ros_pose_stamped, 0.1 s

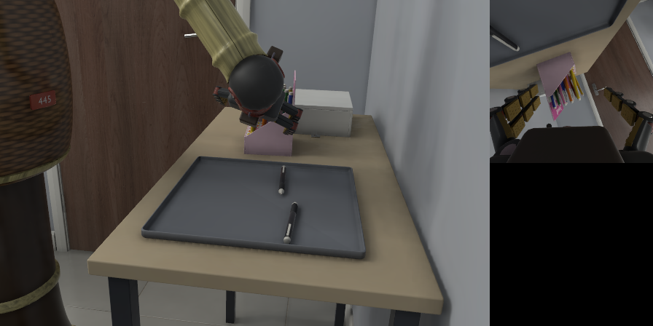R 547 237 115, -33 86 -39, -93 -22 29, 132. Base. Camera 893 -656 347, -36 87 -34, 92 39 2
pose: {position: {x: 0.5467, y: 0.2366, z: 0.1147}, orientation: {x: -0.602, y: 0.576, z: 0.499, w: 0.237}}
gripper: {position: 0.1316}
base: {forward: 0.0000, left: 0.0000, turn_left: 0.000}

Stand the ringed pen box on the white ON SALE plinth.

pose: {position: {x: 0.5564, y: 0.2448, z: 0.1034}, orientation: {x: -0.676, y: 0.540, z: 0.421, w: 0.273}}
base: {forward: -0.0002, left: 0.0002, turn_left: 0.000}
